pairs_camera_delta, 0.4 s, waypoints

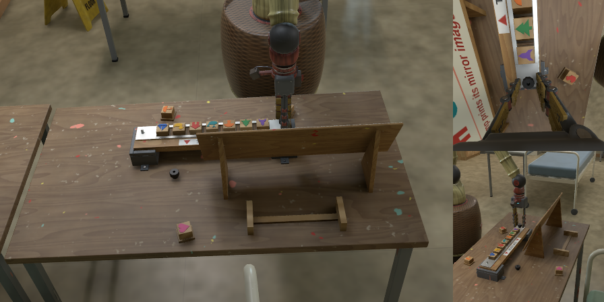R 169 -96 1607, 7 71 70, 3 -71 71, 38. Base. Camera 1160, -7 -71 -70

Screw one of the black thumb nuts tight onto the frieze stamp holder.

position x=+0 y=+0 z=+0 rotation rx=-4.1 ry=-40.2 rz=-39.8 | base forward=+0 left=+0 turn_left=+0.0
